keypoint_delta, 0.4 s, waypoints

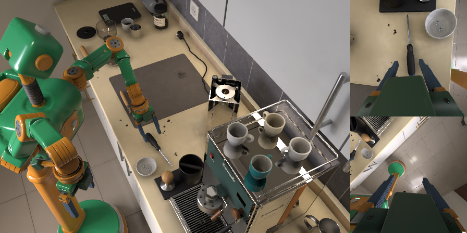R -247 875 420, 0 100 0, -32 0 -95, 80. L -96 1217 876, 27 92 -27, -82 7 -57, 57. Camera 1262, 0 78 63, 100 0 0

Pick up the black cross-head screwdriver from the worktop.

R500500500500500500500500500 L493513499517498511486500488
